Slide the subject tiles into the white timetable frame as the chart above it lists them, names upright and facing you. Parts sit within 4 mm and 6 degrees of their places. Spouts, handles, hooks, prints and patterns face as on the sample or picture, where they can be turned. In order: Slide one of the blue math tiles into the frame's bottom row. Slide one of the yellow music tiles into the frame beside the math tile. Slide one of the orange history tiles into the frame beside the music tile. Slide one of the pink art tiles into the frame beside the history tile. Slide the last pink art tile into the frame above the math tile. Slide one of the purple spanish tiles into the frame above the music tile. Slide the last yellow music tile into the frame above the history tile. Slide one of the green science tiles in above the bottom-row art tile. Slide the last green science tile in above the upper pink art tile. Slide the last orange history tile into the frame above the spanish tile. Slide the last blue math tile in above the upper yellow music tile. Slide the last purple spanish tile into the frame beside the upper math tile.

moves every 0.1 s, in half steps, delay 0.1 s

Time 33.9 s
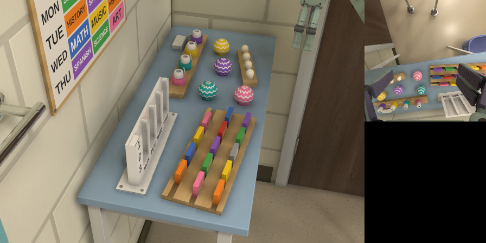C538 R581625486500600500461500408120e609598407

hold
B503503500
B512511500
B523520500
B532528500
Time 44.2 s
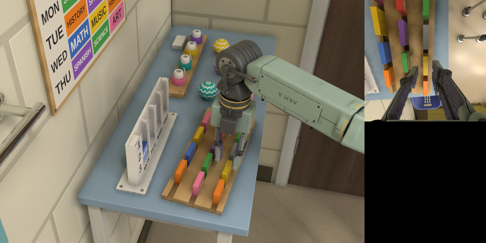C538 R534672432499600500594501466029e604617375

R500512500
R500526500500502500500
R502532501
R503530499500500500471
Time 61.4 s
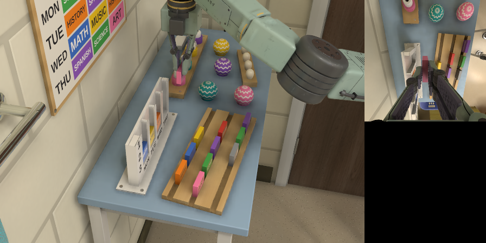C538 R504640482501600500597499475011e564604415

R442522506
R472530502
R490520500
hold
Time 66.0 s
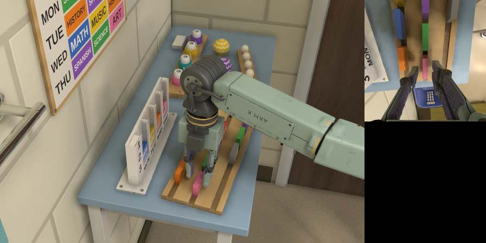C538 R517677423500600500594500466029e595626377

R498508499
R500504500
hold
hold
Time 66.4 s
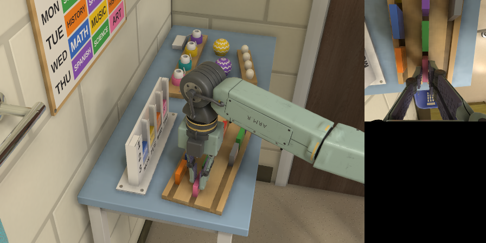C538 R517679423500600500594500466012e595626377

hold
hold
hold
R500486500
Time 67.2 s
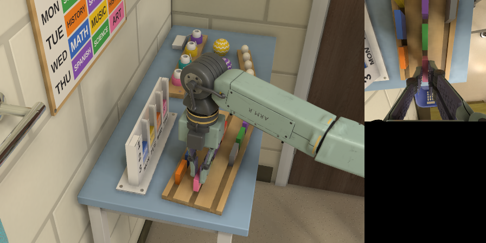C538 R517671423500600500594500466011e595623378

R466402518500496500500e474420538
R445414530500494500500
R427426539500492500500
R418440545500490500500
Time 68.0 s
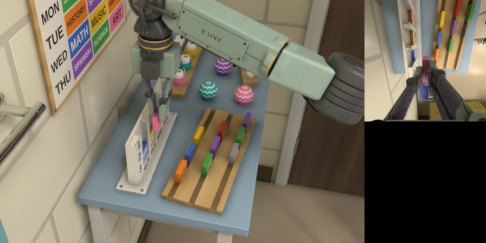C538 R490640437501600500597499476011e569604407

R471530514
R491522503
hold
hold
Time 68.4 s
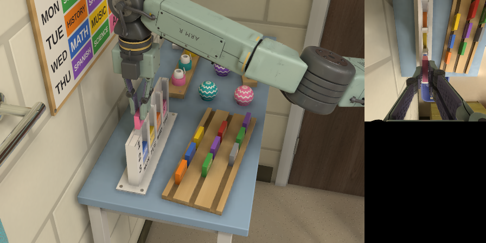C538 R484644441500600500597500477011e566606410

hold
R499510497
R499520497
R500528500
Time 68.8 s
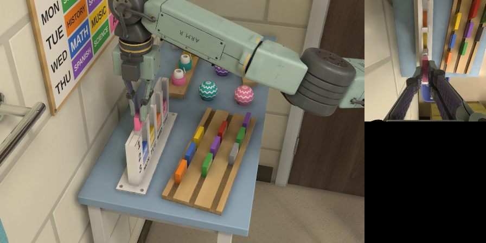C538 R484647440500600500597500477011e566607409

R500532500
R500530500
R500526500500500500518
R500516500
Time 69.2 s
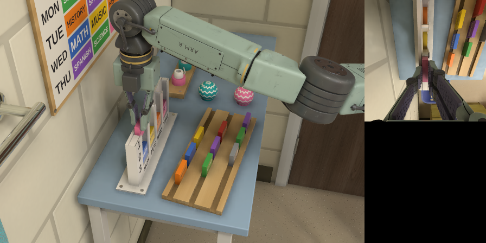C538 R484652440500600500597500477011e566609408

hold
hold
hold
hold
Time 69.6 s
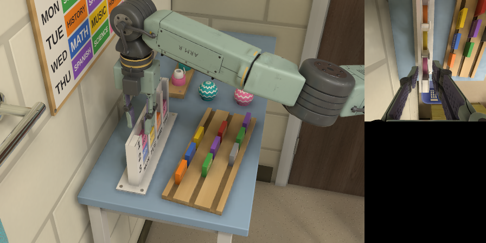C538 R484654440500600500597500477029e566610407

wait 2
R504488501
R511474502
R532470510
R558476518
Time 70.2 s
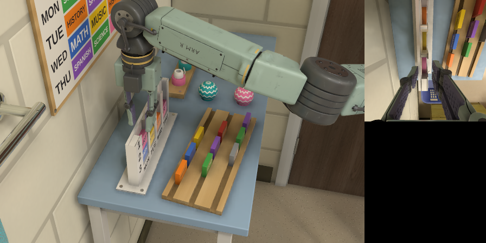C538 R486650441500600500597500477029e568608406

R580496526500504500500
R590518528500506500500
R592532529501506498500
R590540528501506498500
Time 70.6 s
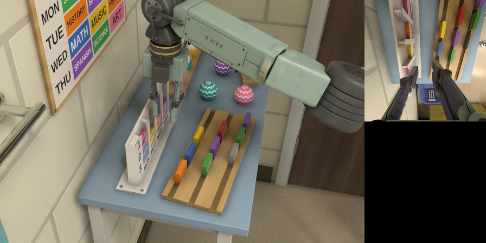C538 R503651446499600499597501474029e578607395

R590548528501508498500
R587554526501508498500
R572560523501506498500
R560568519501506498500
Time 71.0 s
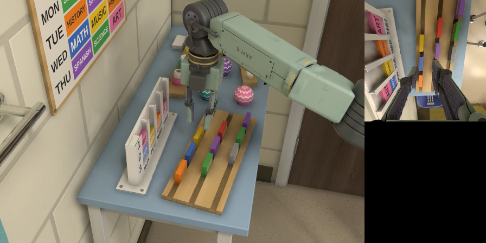C538 R522661452499600499595501469029e585611387

R536556511
R517538504501504498500
R503518502501502498500
R500508500
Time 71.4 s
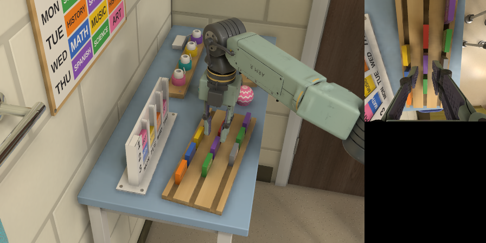C538 R528671454499600500594500466029e587615385

hold
hold
R500512500
R500526500
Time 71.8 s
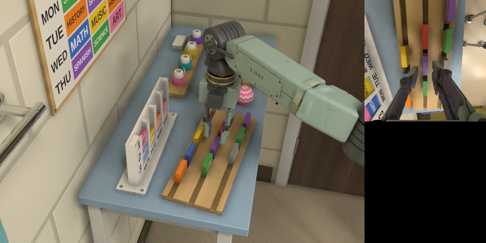C538 R528672454500600500594500466029e586616385

R500530500
R502528501500502500471
R500520500
R500510500500500500500
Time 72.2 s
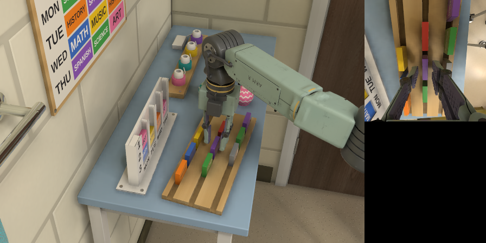C538 R528678454500600500594500466029e586618384

hold
hold
hold
hold
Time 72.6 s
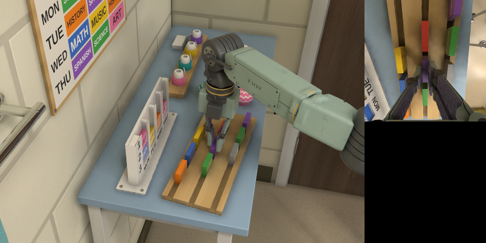C538 R528679454500600500594500466012e586619384

hold
R500486500
R500470500
R500452500
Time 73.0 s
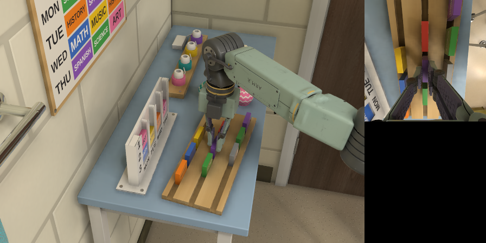C538 R528677454500600500594500466011e586617384

R500438500500498500500
R500438500500484500500
R497446501500466500500
R490452500500440500500
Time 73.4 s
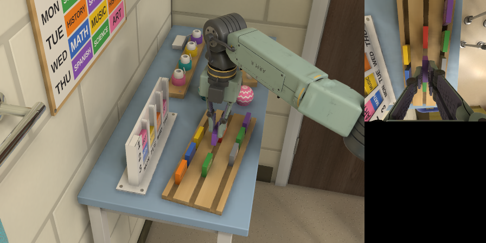C538 R528665454499600500597501474011e587610386

R483456500500420500500
R477458501500408500500
R471460500500402500500e489478519
R466464501500400500500e484486520
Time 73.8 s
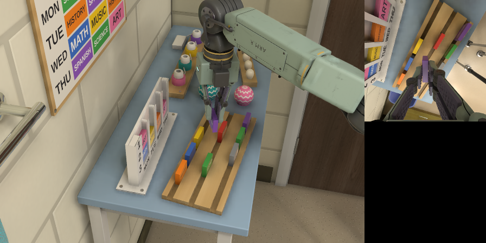C538 R524655454500600500594500534011e586602390

R461468500500402500500e481490521
R458470500499400502500e479490524
R458474500499398502500e482484526
R457476502500400500500e476496525
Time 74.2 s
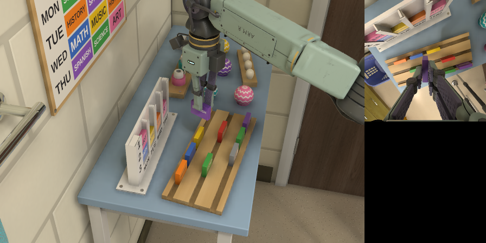C538 R516648454500600500547500588011e582600395

R456476501502400501500e475496526
R456480501499402502500e481482531
R456478501499400502500e478488531
R453480502499400502500e471502531
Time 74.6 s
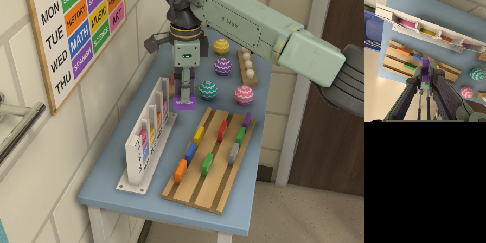C538 R506643454500600500474500597011e577598402

R452486499500402500500
R451490500500402500500
R451494500499406502500
R453504502499426502500
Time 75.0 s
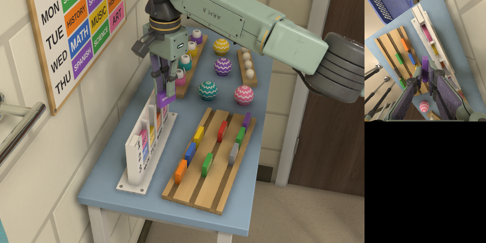C538 R496640454501600500416501554011e571596410

R456512501499448502500
R470522501499472502500
R484526499
R496516499
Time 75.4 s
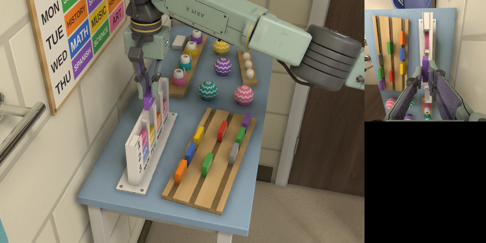C538 R488643455500600500403500523011e567598414

R498506499
hold
hold
R499508502
R501518503
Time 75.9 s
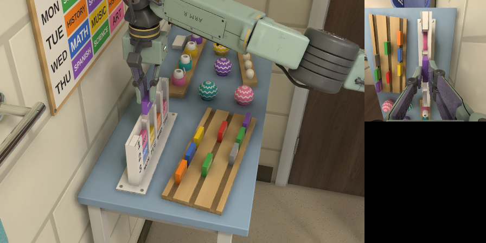C538 R488645454500600500403500524011e567598414

R502528501
R500532500
R500530500
R500524500500498500518
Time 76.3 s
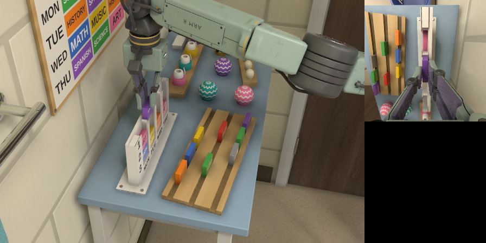C538 R488651455500600500403500524011e567601413

R500514500
R500506500
hold
hold
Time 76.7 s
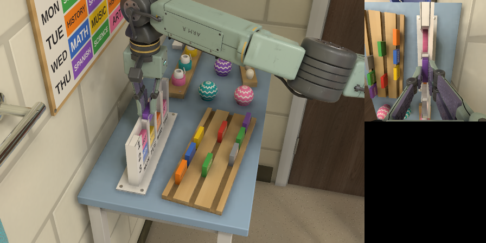C538 R488654455500600500403500523011e567602412

hold
hold
hold
hold
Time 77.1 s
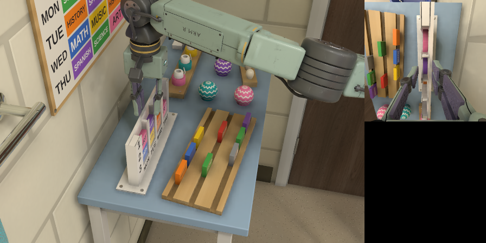C538 R488654455500600500403500523029e567602412

hold
R502486501
R511474502
R535470509500502500500e517488482
R559478516e524500465
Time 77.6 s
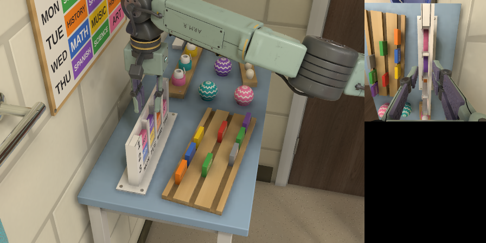C538 R489650455500600500403500523029e568600411

R577500522500504500500e530506453
R585528525501508498500e534506451
R583552523501508498500
R576566521501508498500
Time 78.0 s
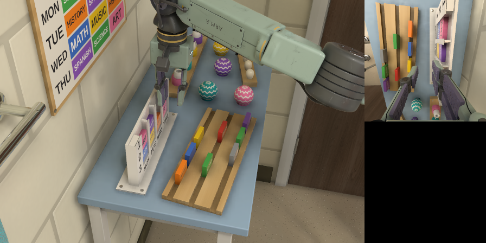C538 R506652460499600500404499527029e576601401

R561576518501508498500
R547578513501508498500
R526564508501506498500
R511540502501504498500
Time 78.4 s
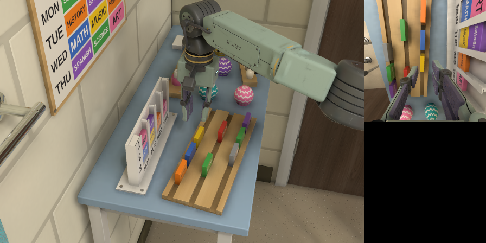C538 R518668463499600500405499533029e578606395

R503520502
hold
R500500500
hold
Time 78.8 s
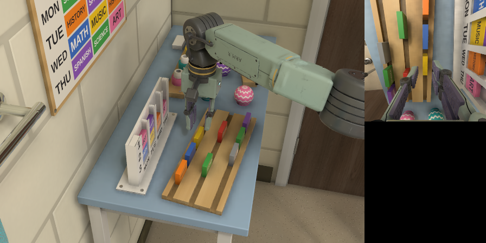C538 R518672464500600500406500534029e578607395

R500502500
R500512500
R500524500
R500532500
R499530502500500500471
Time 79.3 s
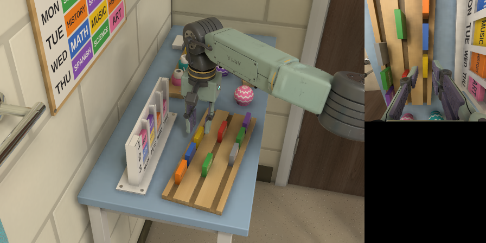C538 R518676463500600500406500534029e577609395

R499520502
R498508499
hold
hold
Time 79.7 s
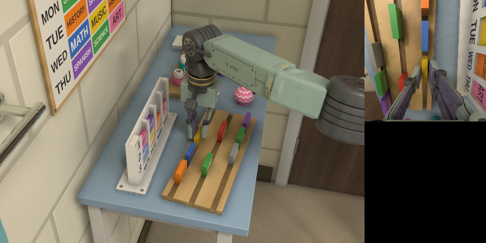C538 R518679464500600500406500534012e577610395

R500500500
hold
hold
hold
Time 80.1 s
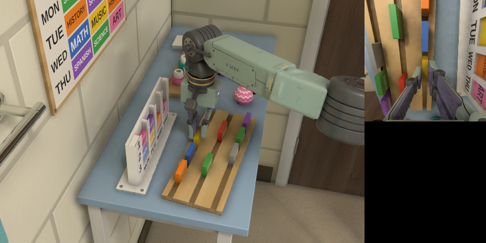C538 R518679464500600500406500534011e577610395

R500484500
R500468500
R500450500
R500440500500504500500
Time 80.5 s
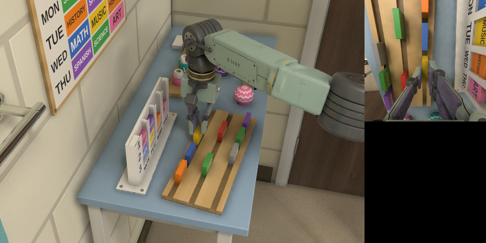C538 R518673463500600500406500534011e578607395

R500442500500520500500
R500450500498538499500e499496504
R496456502498564499500
R493458503500586500500
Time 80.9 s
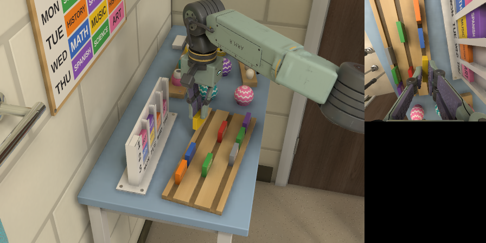C538 R518661464500600500419500559011e578605396

R489458502500598500500
R483458503500602500500
R478460504500602500500
R476464503500600500500
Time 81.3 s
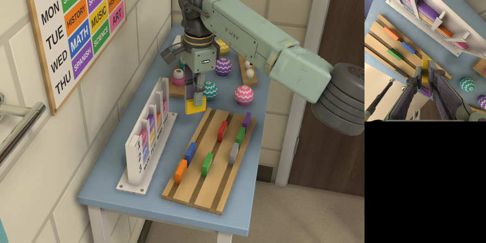C538 R515652464500600500481500598011e574607399

R472464505499604502500
R471466507499604502500
R468470507500602500500e481492528
R467472506500602500500e484482530
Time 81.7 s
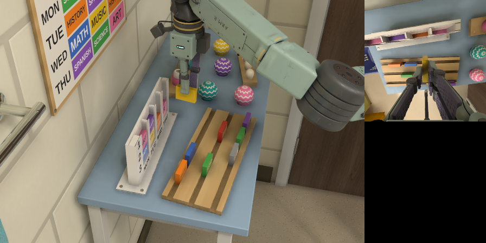C538 R508644466500600500554500584011e570608404

R464474507499604502500
R461480507499602502500
R457488509500602500500
R455496508500598500500e481492535
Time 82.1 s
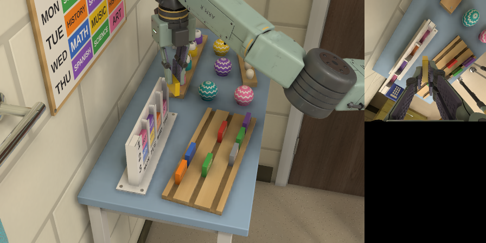C538 R500640467500600500597499523011e565608412

R458504508499580502500e485488533
R459512506501560503500e484502527
R472522505502532501500e487512515
R483526503500512500500
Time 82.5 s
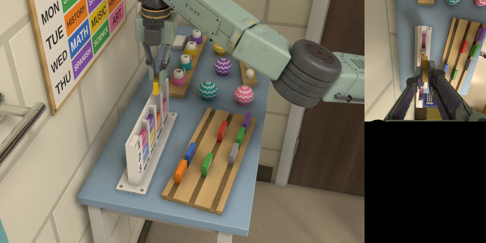C538 R492643469500600500598500478011e561608417

R494516501
hold
hold
hold
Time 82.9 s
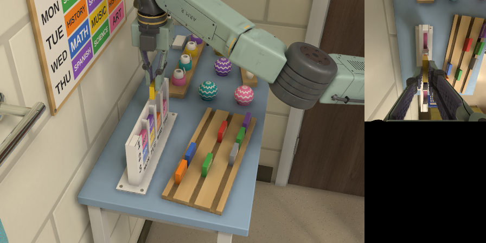C538 R491645469500600500597500477011e561609417

R500510500
R501520498
R501528498
R501530498
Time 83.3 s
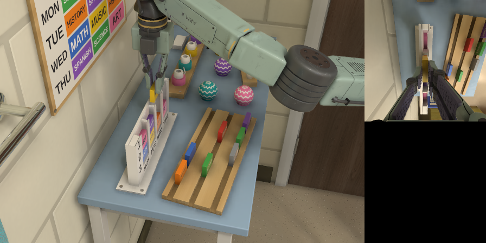C538 R491648469500600500597500477011e561610416

R500530500
R500524500500502500518
R500516500
R500506500500500500500
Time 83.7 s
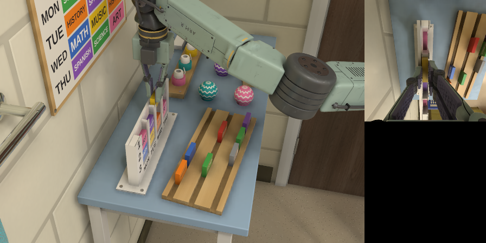C538 R491653468500600500597500476015e561613415

hold
hold
hold
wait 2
R504486501
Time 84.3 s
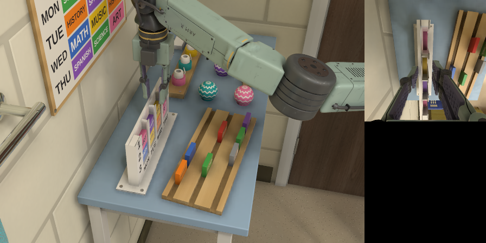C538 R491654468500600500597500477029e561613415

R513470499
R541470497
R571482493500502500500
R592502490500504500500
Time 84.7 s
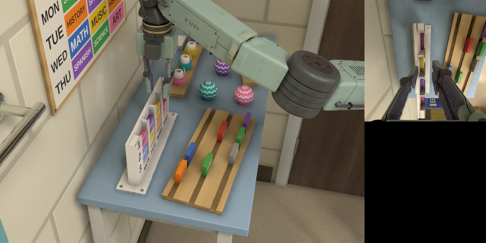C538 R497649468500600500597500477029e565610410

R604520489500506500500
R607534489501508498500
R609538490501508498500
R606542490501508498500
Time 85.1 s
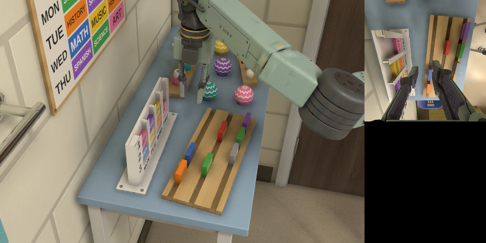C538 R516652466499600500596501473029e573612398

R602548490499508497500
R591556492499508497500
R579562494501506496500
R554558496502504497500
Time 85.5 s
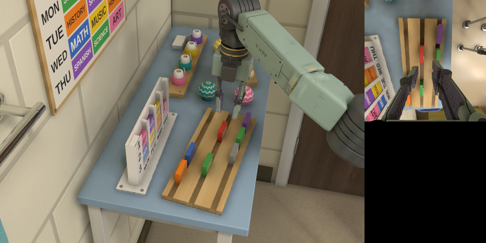C538 R537662464498600499594501467029e583617387

R524542497501504498500
R508522498
hold
hold
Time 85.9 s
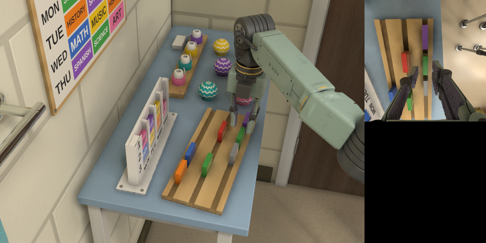C538 R545672463500600500593500464029e586622383

hold
R499514502500498500500
R500526500
R500532500500498500500
